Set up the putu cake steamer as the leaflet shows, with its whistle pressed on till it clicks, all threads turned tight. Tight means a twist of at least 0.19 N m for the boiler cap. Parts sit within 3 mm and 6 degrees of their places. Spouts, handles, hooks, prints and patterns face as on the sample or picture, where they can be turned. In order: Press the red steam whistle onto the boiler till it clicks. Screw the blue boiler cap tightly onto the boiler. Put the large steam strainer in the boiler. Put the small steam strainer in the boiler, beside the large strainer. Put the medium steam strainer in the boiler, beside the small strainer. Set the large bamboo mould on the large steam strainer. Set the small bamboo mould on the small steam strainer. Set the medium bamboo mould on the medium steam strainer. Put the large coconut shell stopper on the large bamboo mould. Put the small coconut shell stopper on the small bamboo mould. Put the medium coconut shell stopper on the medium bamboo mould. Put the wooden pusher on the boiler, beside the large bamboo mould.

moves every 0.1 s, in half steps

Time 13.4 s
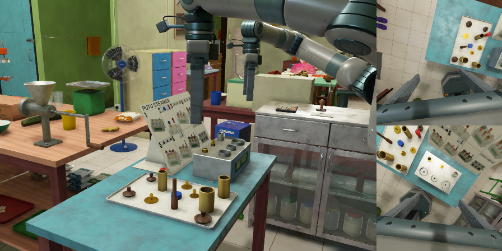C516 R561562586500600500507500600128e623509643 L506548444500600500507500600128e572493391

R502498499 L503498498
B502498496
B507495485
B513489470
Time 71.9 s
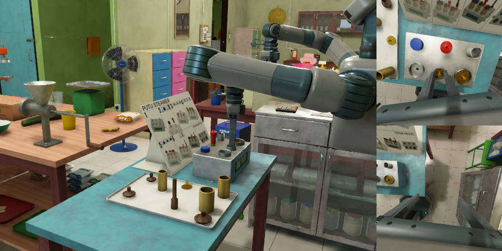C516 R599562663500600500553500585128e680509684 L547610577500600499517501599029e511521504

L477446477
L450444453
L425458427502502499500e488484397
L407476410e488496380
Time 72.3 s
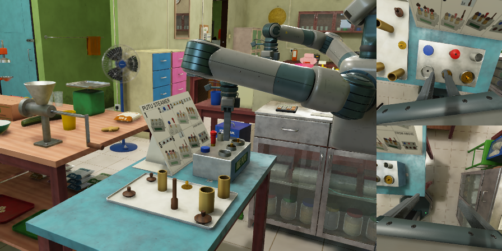C516 R599562663500600500553500585128e680509684 L538602570500600500517500598029e510518494

L401496402500502500500e490510376
L400508401500502500500e495518382
L398518402498504501500
L399526403
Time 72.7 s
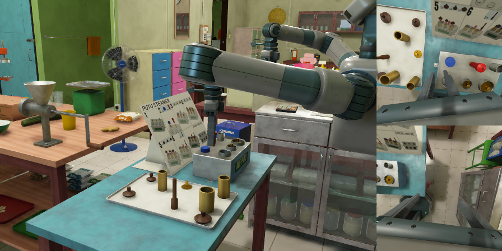C516 R599562663500600500553500585128e680509684 L521603554500600500519500598029e509519473

L402538404498504501500
L407552407
L418572417500502500500e506548427
L430592430e505548448
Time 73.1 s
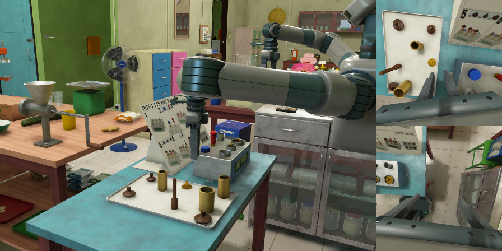C516 R599562663500600500553500585128e680509684 L506613540501600500521500598029e510526458

L447600448500502503500
L467594467500502503500
L484570482
L494540492
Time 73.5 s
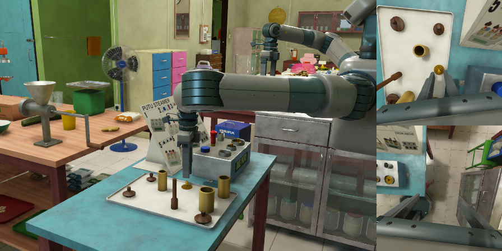C516 R599562663500600500553500585128e680509684 L501626534500600500522500598029e510534453

L499516496
hold
hold
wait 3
L503498500
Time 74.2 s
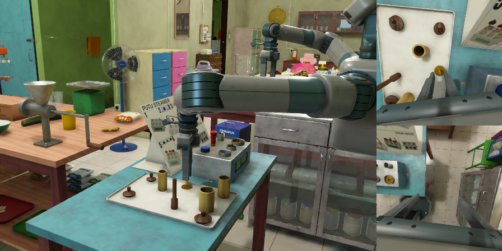C516 R599562663500600500553500585128e680509684 L501628534500600500522500598029e510535453

hold
L501498502
hold
hold
L502498499
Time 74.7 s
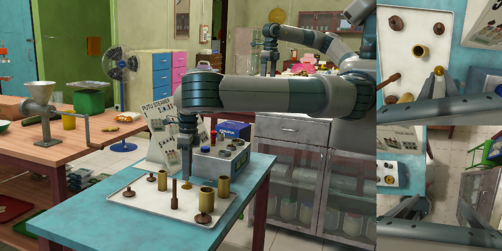C516 R599562663500600500553500585128e680509684 L501628534500600500522500598029e510535454

hold
L502500499
L502508499
L504518499
L504526499
L502526499
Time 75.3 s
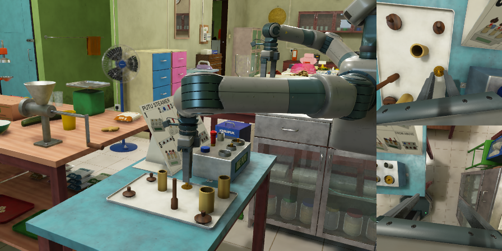C516 R599562663500600500553500585128e680509684 L501631534500600500522500598029e510536454

hold
L502508499
hold
hold
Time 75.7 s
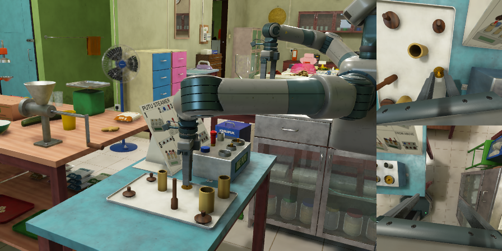C516 R599562663500600500553500585128e680509684 L501633534500600500522500598029e510538454

hold
L502498499500500500479
hold
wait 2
L502496499500500500497
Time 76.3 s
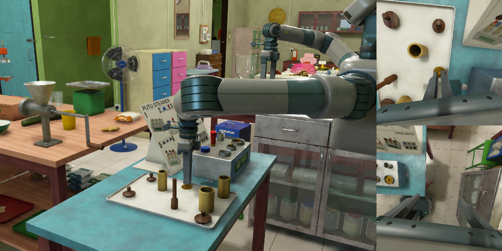C516 R599562663500600500553500585128e680509684 L501633534500600500522500598011e510538454

L502480499
L503458500500502500500
L508426504500504500500
L519402511500506500500e503452500
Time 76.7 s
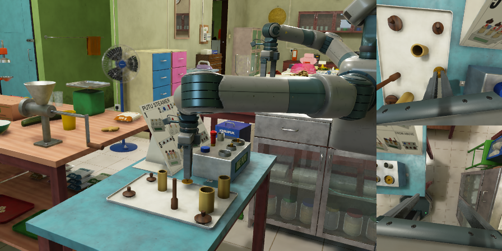C516 R599562663500600500553500585128e680509684 L502626535500600500523500597010e510535454

L536386523500508500500e503440513
L555386535500508500500
L577398549500510500500
L591414561500510500500
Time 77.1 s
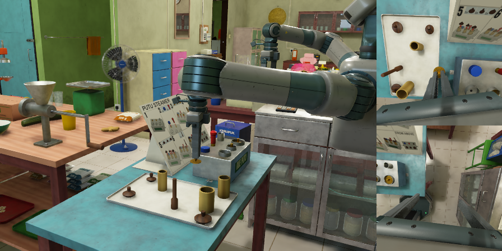C516 R599562663500600500553500585128e680509684 L511608541500600500528500596010e510526456

L603432570499512498500
L609448572499510498500e494458593
L613466574500510500500e496464602
L609482572500508500500e498472601
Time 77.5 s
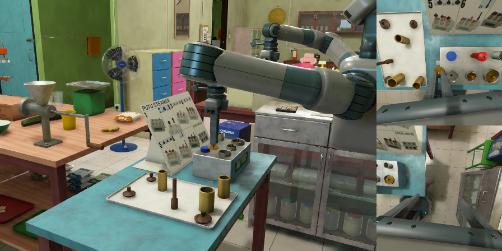C516 R599562663500600500553500585128e680509684 L528600554499600499533501594010e509518470

L587508556502508499500
L560526537
L532526518
hold
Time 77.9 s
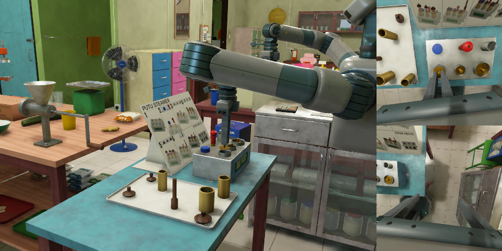C516 R599562663500600500553500585128e680509684 L538604560500600500536500593010e509518482

hold
hold
hold
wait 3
L499500496
